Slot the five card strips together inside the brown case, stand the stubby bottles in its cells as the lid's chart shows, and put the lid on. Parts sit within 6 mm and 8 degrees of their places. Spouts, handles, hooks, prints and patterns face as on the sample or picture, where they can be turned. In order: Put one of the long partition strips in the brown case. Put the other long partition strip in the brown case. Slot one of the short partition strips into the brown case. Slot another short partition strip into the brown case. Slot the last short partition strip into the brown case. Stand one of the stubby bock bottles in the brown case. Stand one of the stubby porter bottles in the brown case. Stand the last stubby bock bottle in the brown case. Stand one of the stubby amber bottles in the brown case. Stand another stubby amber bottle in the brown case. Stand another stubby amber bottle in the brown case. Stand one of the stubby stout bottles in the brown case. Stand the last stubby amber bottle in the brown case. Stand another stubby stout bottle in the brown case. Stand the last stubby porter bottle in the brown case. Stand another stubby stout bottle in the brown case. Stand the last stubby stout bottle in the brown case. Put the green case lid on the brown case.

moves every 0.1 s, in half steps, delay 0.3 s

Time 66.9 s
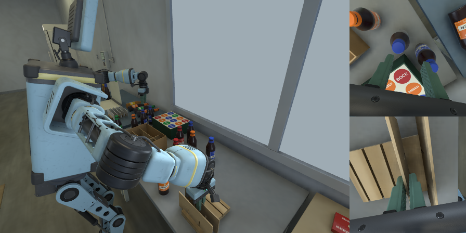C525 R521654364500600500420500440008e471557323 L431615571490599502522500598047e360558567

hold
R500500500500500500497
hold
hold
R500488500500500500505
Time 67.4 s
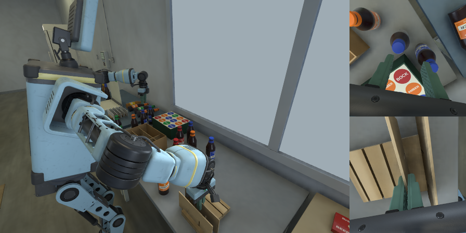C525 R521654364500600500420500440003e471557323 L431615571490599502522500598047e360558567

R500470500
R500444500
R500422500
R500406500
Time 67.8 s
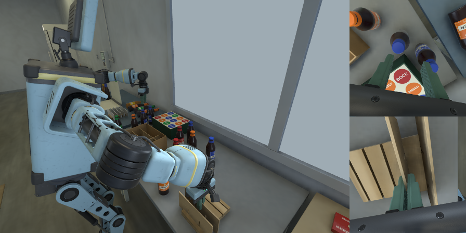C525 R521653364500600500420500440003e470557322 L431615571490599502522500598047e360558567

R499398502500502500500
R495394511500508500500
R486398521500512500500
R473414545499516502500
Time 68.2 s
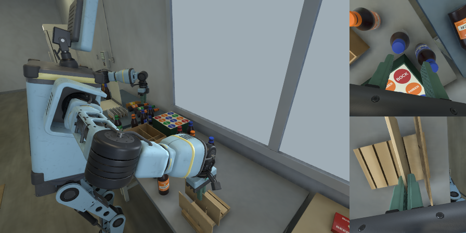C525 R521637364500600500420500440003e466552319 L431615571490599502522500598047e360558567

R462434564499518502500
R451456580500518500500
R447470587502520501500
R444484593502522501500
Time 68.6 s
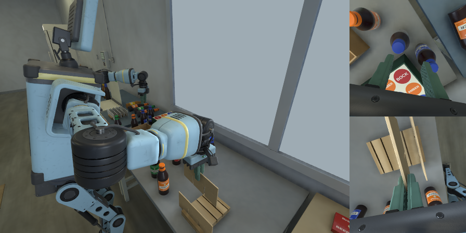C525 R518616369500600500416500446003e462549316 L431615570490599502522500598047e360558567

R442494592502522501500
R442500592502522501500
R444502593502522501500
R444502593502524501500e556524561
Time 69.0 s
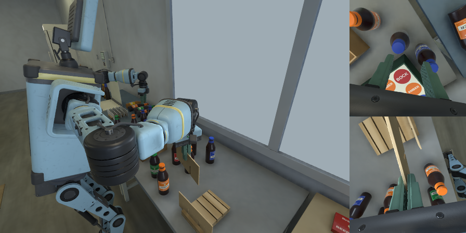C525 R506608387500600500409500459003e468551320 L431615571490599502522500598047e360558567

R442502592500524500500e559520572
R444500593500524500500
R443500594502526501500
R442500592502526501500
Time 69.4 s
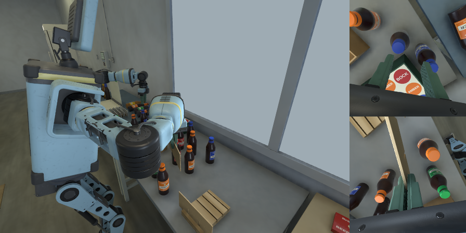C525 R494608407500600500403500475003e479557331 L431615571490599502522500598047e360558567

R442500592502526501500
R442502592501526502500
R442502592501526502500e528514617
R442502592500524500500
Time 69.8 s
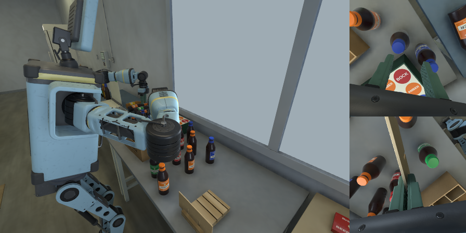C525 R481608427501600500400501493003e491562351 L431615571490599502522500598047e360558567

R444500593500524500500
R444500593502524501500
R442500592502524501500e492502614
R442500592502524501500e489480611
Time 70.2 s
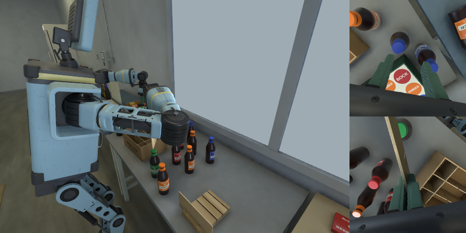C525 R468609447500600499401500512003e498566377 L431615571490599502522500598047e360558567

R442500592502524501500e481476609
R442502590502522501500
R444500591502522501500
R444502591500522500500
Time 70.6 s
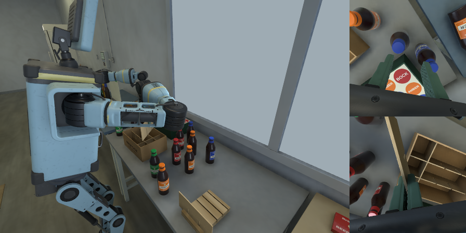C525 R456609467500600500405500530003e496566402 L431615571490599502522500598047e360558567

R442504590500520500500
R445516589502520499500
R449532581502518499500
R462554562502516501500e453520550
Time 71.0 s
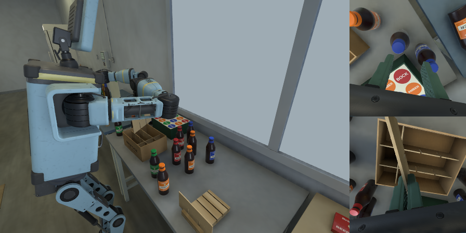C525 R443609486500600499411500546003e488565425 L431615570490599502522500598047e360558567

R477568539502514501500
R491558518502510501500
R497540503
R500518500
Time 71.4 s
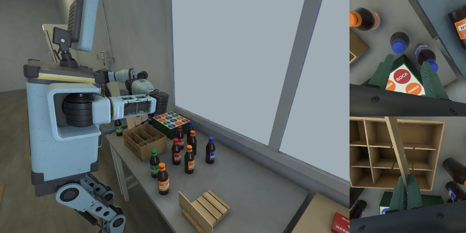C525 R432616503500600499418501557003e476568441 L431615571490599502522500598047e360558567

hold
hold
R502508499500502500500
R502516499
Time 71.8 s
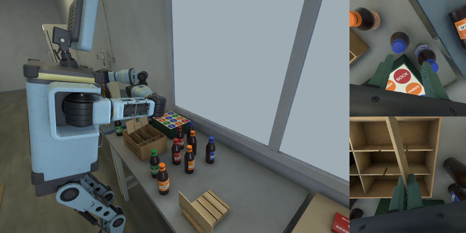C525 R431625506500600500421500561003e474572442 L431615570490599502522500598047e360558567

R501520498500502500500
R500520500500504500500
R500516500500510500500
R500510500500516500500
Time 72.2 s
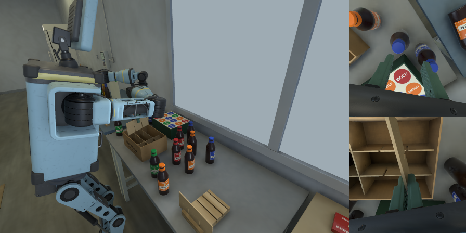C525 R431627506500600500421500562003e474573441 L431615571490599502522500598047e360558567

R500506500500522500500
R500506500500522500500
R500504500502518501500
R500504500502512501500
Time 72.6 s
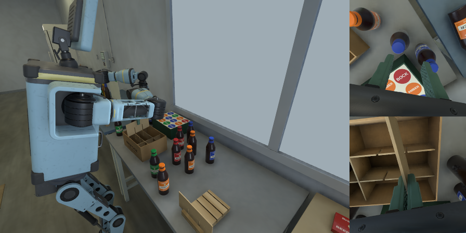C525 R431630506500600500427500569003e474575441 L431615571490599502522500598047e360558567

hold
hold
hold
R500504500
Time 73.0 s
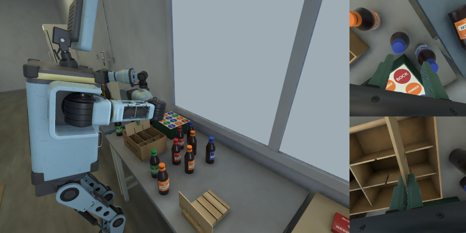C525 R431631506500600501436499577003e473577441 L431615571490599502522500598047e360558567

R502510501
R502518501
R500522500
R500534500
R500546500e494516500
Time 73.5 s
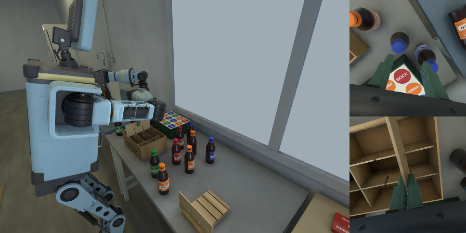C525 R431632506500600501436499577003e473578440 L431615571490599502522500598047e360558567

R501554498e494520500
R501556498e490524497
R501556498e488526497
R500554500
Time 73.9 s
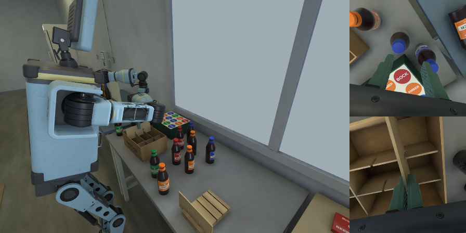C525 R431640506500600501436500577003e472580440 L431615570490599502522500598047e360558567

R501548498
R501536498
R500524500
R498520499
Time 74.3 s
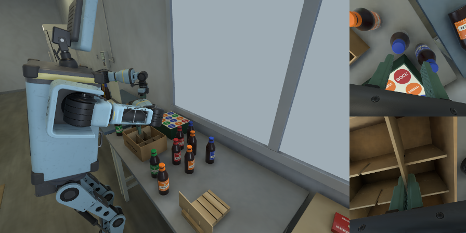C525 R431651506500600500436499577003e470585439 L431615570490599502522500598047e360558567

hold
R498508499
hold
R498508499501500498500
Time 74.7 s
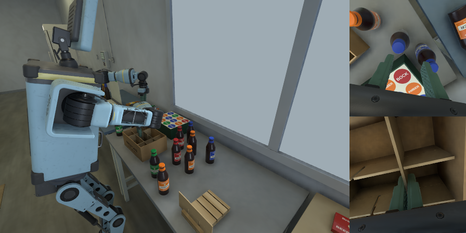C525 R432655506499600500436499577003e469588439 L431615570490599502522500598047e360558567

hold
R500500500500500500500
hold
hold
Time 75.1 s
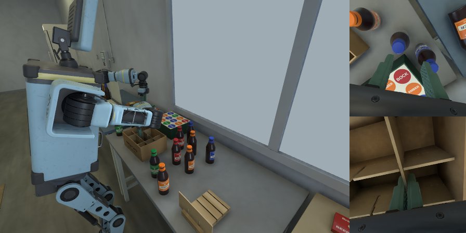C525 R431655506499600500436500577003e469588439 L431615570490599502522500598047e360558567

hold
R500500500500500500519
hold
hold
hold
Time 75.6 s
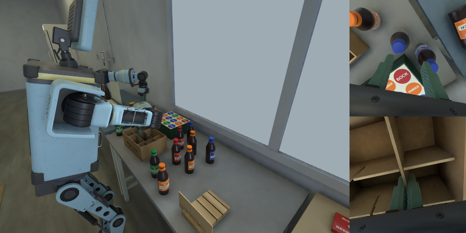C525 R431655506499600500436500577003e469588439 L431615570490599502522500598047e360558567

hold
R500492500
R498482499
R498456499
R500428500
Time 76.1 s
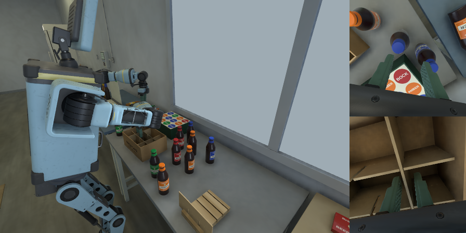C525 R432655506499600500436500577022e469588439 L431615571490599502522500598047e360558567

R503406497500496500500
R507398489500490500500e527446499
R520410466500484500500
R533428440500480500500
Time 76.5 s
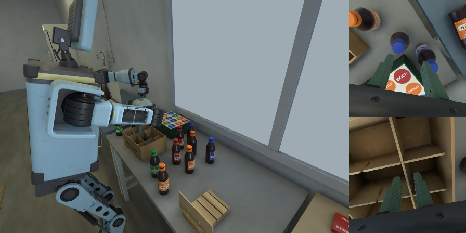C525 R431645506499600500436500577022e471584440 L431615571490599502522500598047e360558567

R544456421498478499500
R551480410498478499500
R553498404498476499500
R553502403498476499500e548490401
